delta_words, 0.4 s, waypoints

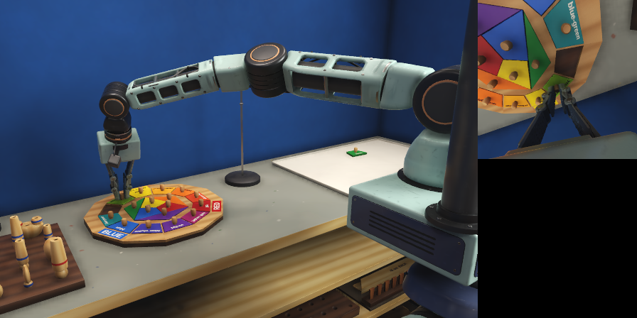R -323 404 1016, -15 93 33, -92 -1 -39, 12. Base. Camera 448, 0 30 95, 100 2 0

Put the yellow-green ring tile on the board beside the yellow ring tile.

R down 1 tipaway 0 open 17
